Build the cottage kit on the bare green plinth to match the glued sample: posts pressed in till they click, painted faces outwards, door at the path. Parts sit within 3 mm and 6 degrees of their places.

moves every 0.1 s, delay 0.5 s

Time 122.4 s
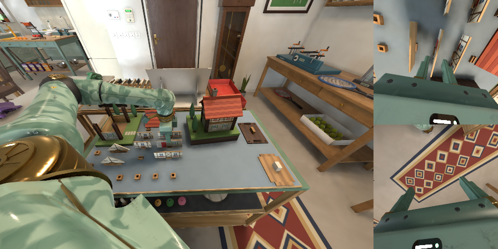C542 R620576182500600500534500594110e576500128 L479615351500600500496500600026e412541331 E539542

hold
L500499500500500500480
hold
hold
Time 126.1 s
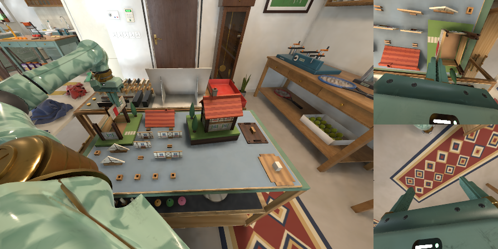C542 R620576182500600500534500594110e576500128 L416582375501600500400501504003e389541309 E539542

hold
hold
L500501502
L500504504499500500500
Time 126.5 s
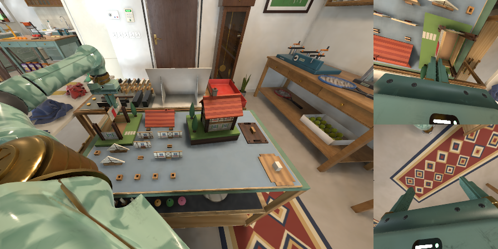C542 R620575182500600500534500594110e576500128 L412587377500600501400500494003e389541309 E539542

L500506503
L500506501
L500505500
L499504499
L500502500
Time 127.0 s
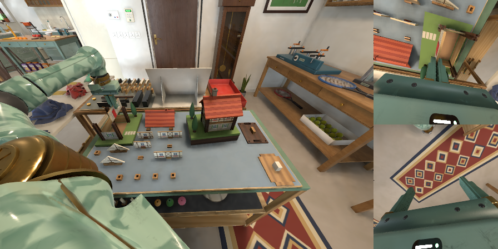C542 R620575182500600500534500594110e576500128 L412588378500600501400500494003e389542309 E539542

hold
L500500500
hold
hold
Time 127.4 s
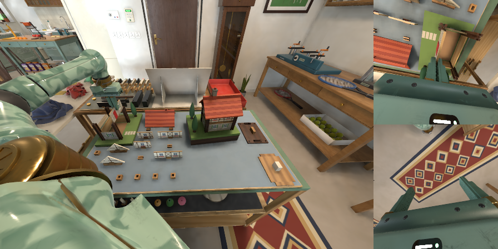C542 R620575182500600500534500594110e576500128 L412590378500600500400500494003e389541310 E539542

L500505499
L500511499
L500518500
L499522500
L500525500
L500525500
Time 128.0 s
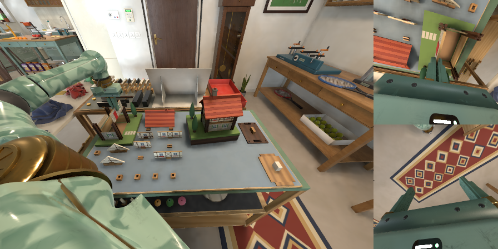C542 R620575182500600500534500594110e576500128 L412591378500600500400500494003e389541310 E539542

L500524500
L500524500501500500500
L500523499
L500520499
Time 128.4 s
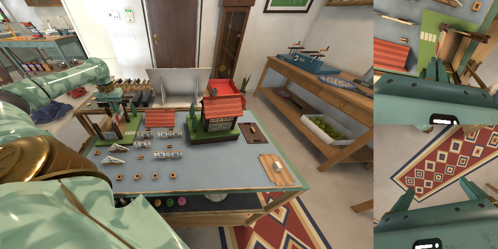C542 R620575182500600500534500594110e576500128 L412598378500600500400500494003e389542310 E539542

L500514500
L500509500
L500506500
L499505500
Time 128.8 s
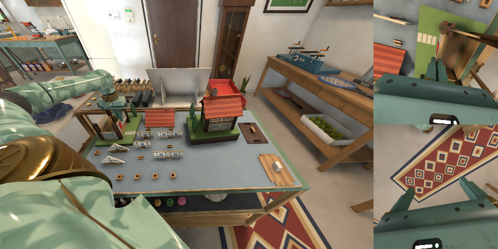C542 R620575182500600500534500594110e576500128 L412609378500600500400500494003e390542310 E539542

hold
hold
L500501499
hold
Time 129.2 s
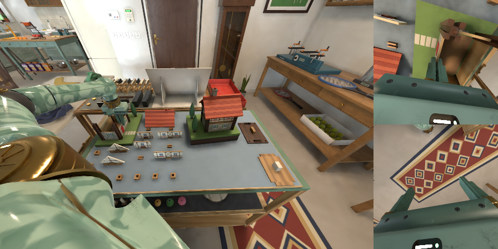C542 R620575182500600500534500594110e576500128 L412616378500600500400500494003e391542311 E539542

hold
L500501500500500500514
L500501500500500500513
hold
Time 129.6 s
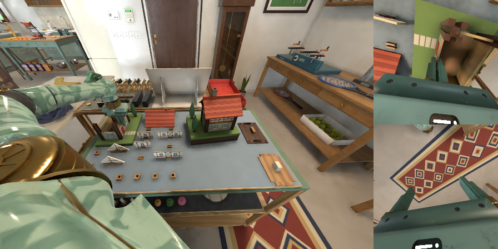C542 R620576182500600500534500594110e576500128 L411617378500600500400500494003e391542312 E539542

hold
L500498499
L500493499
L500487500e498503496
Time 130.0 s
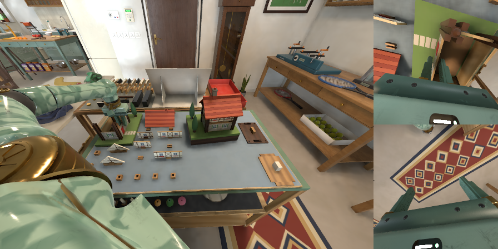C542 R620576182500600500534500594110e576500128 L412617378500600500400500494017e391542312 E539542

L502481499
L506479497500502500504
L518485493501505500500
L530495488502507500505
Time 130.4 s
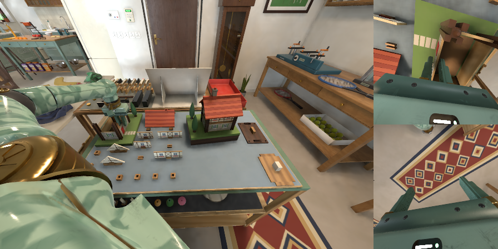C542 R620575182500600500534500594110e576500128 L412617378500600500400500494016e391542312 E539542

L540500484503510500500
L547501481503512500504
L551501480503513499500
L552502479503513499505
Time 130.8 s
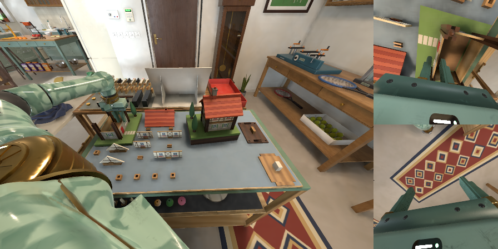C542 R620575182500600500534500594110e575500128 L414608377500600501400500496020e389542309 E539542

L552502480503513499500
L552502480503513499505
L553501479503513498500
L552501479503513498505
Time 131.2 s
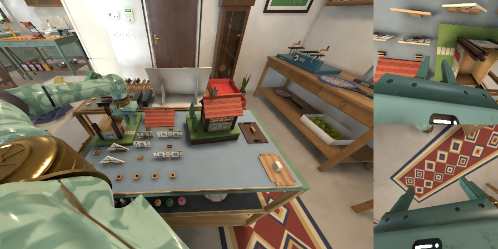C542 R620575182500600500534500594110e576499128 L432608370500600506401499512029e389541309 E539542

L552501480503513498500e523496525
L552502480503513498504e528493527
L552501480503513498500
L552501481502513498503
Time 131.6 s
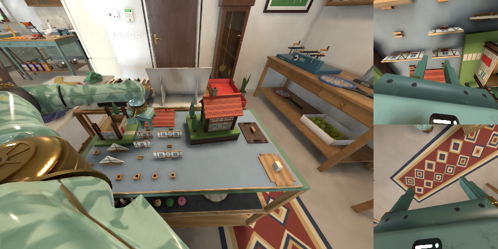C542 R620575182500600500534500594110e575499128 L454609361503599510405499531039e393541315 E539542

L553501481502513497500
L554501482503513497500
L554501482503513497500
L554501483502513497504e547497518
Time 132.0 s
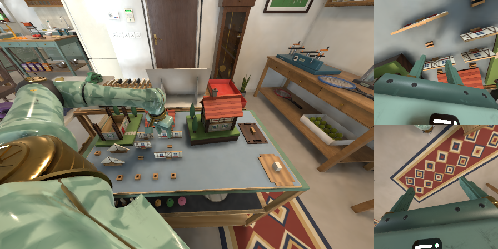C542 R620576182500600500534500594110e576500128 L477611353507599514413499549048e403540325 E539542

L553501485502513497500
L554501485502513497500
L555501485502513497500
L555500486502513496500
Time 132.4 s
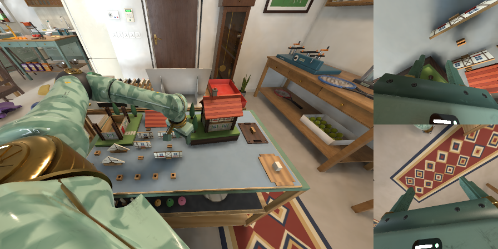C542 R620576182500600500534500594110e576500128 L500612345513598516424499565051e420539336 E539542

L555500487502513496500
L555501488502513496500
L555501488502513496500
L555501489502513496500
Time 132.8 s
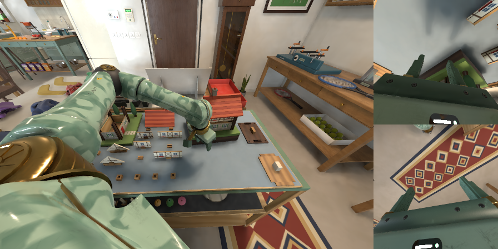C542 R620575182500600500534500594110e576500128 L523612338519597516438500578055e441538343 E539542

L555500489501512496500
L555500488501513496500
L555501488501513496500
L554501489502513495500e540509480
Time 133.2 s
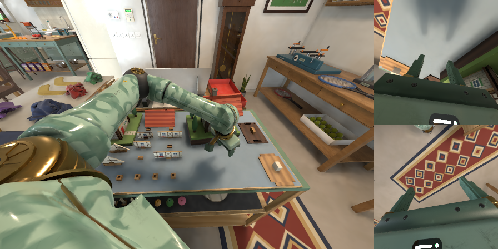C542 R620575182500600500534500594110e576500128 L547613333527595514454500589055e462541343 E539542

L554501488501513495500
L553500488501512496500
L545502491501510496500
L537502493501508496500
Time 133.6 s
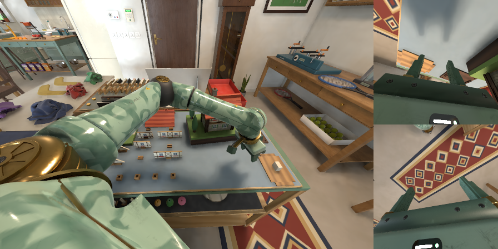C542 R620575182500600500534500594110e576500128 L570613327533594509472500596055e481545339 E539542

L522506497500505498500
L510509500500502499500
L503506502
L500502501501500499500
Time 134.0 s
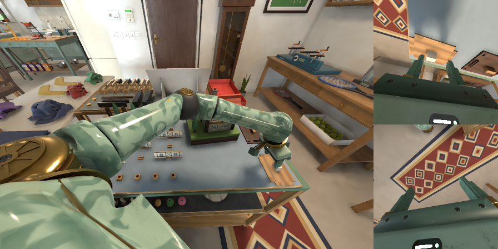C542 R620576182500600500534500594110e576500128 L594615322539592504490500600055e499550328 E539542

L499500501
hold
L500500501
L500504502
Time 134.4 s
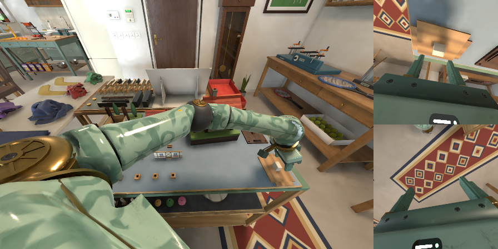C542 R620576182500600500534500594110e576500128 L602618320542591501497500600055e508554320 E539542

L500509502500500500494
L500516502
L500520501500500500497
L500518501
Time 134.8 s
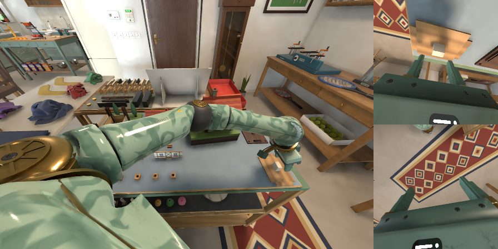C542 R620576182500600500534500594110e576500128 L602618320542591502497500600055e508555320 E539542

L500512500
L499506500
hold
hold
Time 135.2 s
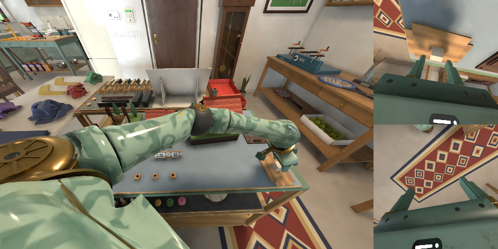C542 R620576182500600500534500594110e576500128 L602623321542591501497500600046e508557319 E539542

L500499500
L500499500500500499460
L500499500500500499460
L500499500500500500460
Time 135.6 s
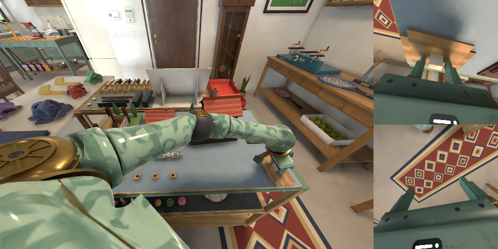C542 R620576182500600500534500594110e576500128 L602628321542591501497500600046e509561317 E539542

L500499499500500500490
L500496499500500500490
L499491500500500500490
L500486500
L500486500
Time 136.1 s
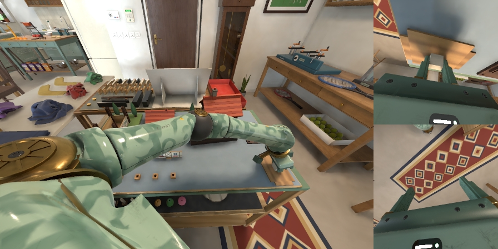C542 R620576182500600500534500594110e576500128 L602628321543590501497500600029e509561317 E539542

L499489500
L499494500
hold
hold
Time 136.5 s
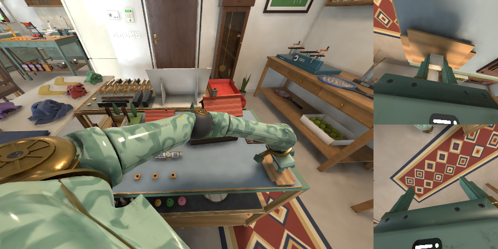C542 R620576182500600500534500594110e576500128 L602625321543590501497500600029e508560318 E539542

hold
L498494500
L494489500e495490509
L483486502
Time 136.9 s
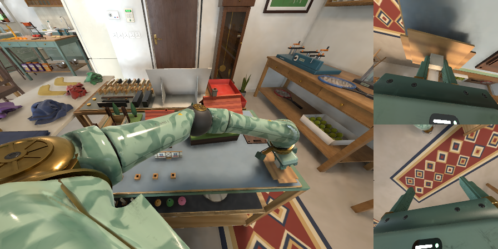C542 R620576182500600500534500594110e576500128 L602622321543590501497500600029e508557319 E539542

L470486503
L457485505
L451485505
L449484506
L448484506500500501500
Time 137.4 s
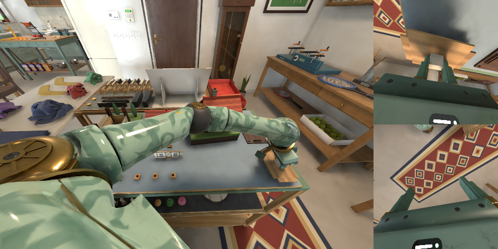C542 R620576182500600500534500594110e576500128 L601619321543590502497500600029e507555321 E539542

L448484506
L448485505
L448485506e450486511
L448485506e450486507
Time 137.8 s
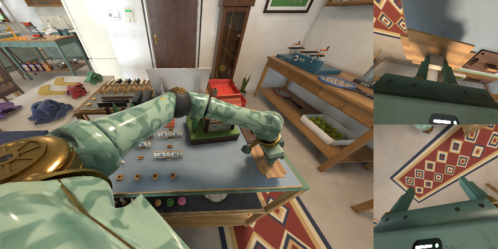C542 R620576182500600500534500594110e576500128 L585613323543590502497500600029e491550333 E539542

L448485505
L448485505
L448484506
L447485507500499501500
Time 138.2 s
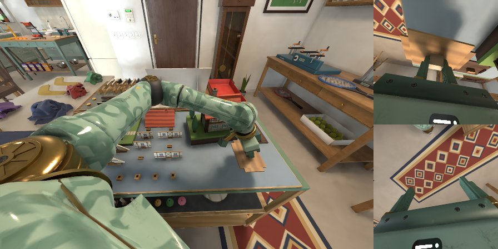C542 R620576182500600500534500594110e576500128 L563606325543590502497499600029e470545342 E539542

L447486508
L448487509
L448488510
L448490512
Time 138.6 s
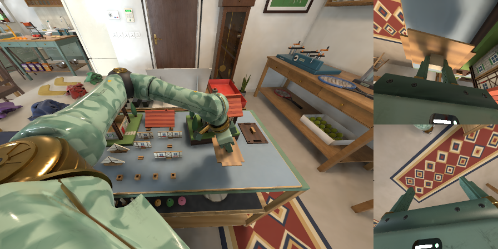C542 R620576182500600500534500594110e576500128 L541600328543590502497500600029e447540343 E539542

L448491513
L447492514
L448494516
L448495518
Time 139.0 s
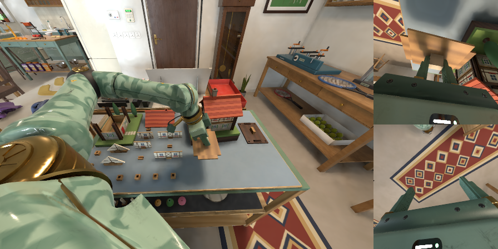C542 R620576182500600500534500594110e576500128 L518594331543590502496500600029e423539337 E539542

L448496519e469506463
L448497520e475508466
L449499521e479508468
L449500522500499500500
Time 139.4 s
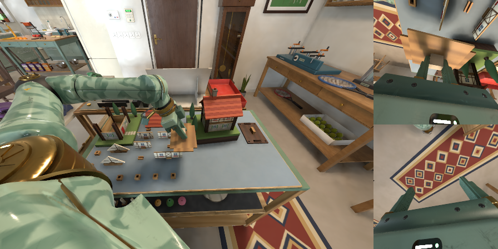C542 R620576182500600500534500594110e576500128 L496590336543590502496500600029e401539323 E539542

L449501523
L450502523
L450502524e495504488
L451501524e497505492
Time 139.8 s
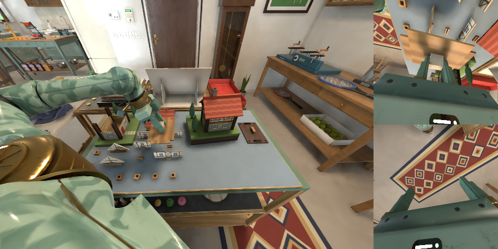C542 R620575182500600500534500594110e576500128 L474588344543590502496500600029e388541307 E539542

L451501524e498502495
L450501523
L450502523
L451502523500499501500e503501508
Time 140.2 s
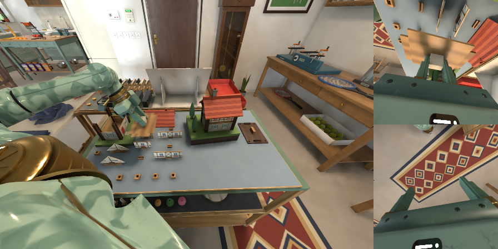C542 R620576182500600500534500594110e576500128 L453589353543590502495500600029e382543297 E539542

L451502524e505502511
L452502523
L458502520
L467503516
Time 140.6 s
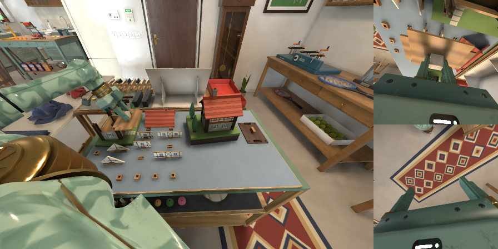C542 R620575182500600500534500594110e576500128 L432589363543590502495500600029e381544294 E539542

L480506510
L489509505
L496507502
hold
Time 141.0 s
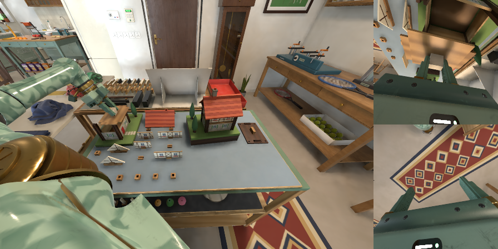C542 R620576182500600500534500594110e576500128 L411590373543590502494501600029e383544299 E539542

hold
hold
L501501499
L503503499499500500500
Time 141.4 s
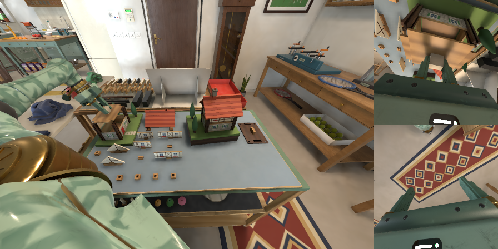C542 R620576182500600500534500594110e576500128 L402593377543590502494500600029e386543304 E539542

L502504500
L501505500
L500504500
L500504500
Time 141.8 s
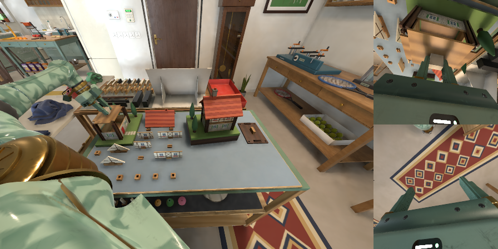C542 R620576182500600500534500594110e576500128 L402594378543590503494500600029e386543304 E539542

hold
hold
hold
L500503499
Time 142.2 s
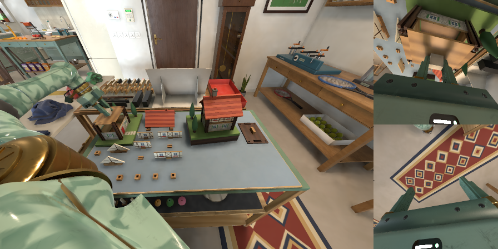C542 R620576182500600500534500594110e576500128 L402596377543590502494501600029e386543304 E539542

L500509499
L500515500
L500519500
L500518500501500500500
L499515500
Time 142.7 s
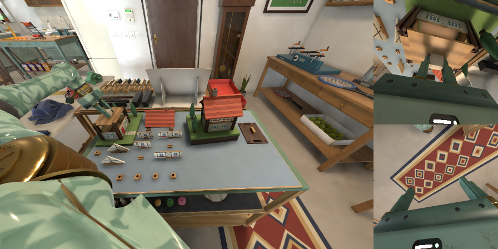C542 R620576182500600500534500594110e576500128 L402597377542591502494501600029e386543305 E539542

L499511500
L500508500
L500505499
L500503499
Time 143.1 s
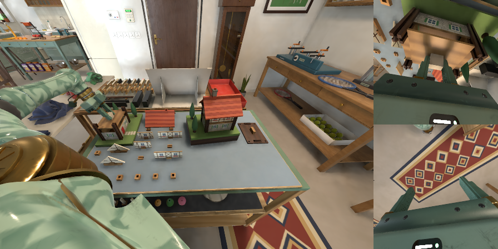C542 R620576182500600500534500594110e576500128 L402603377543590502494501600029e387544305 E539542

L500502500
hold
hold
L500501500500500500514
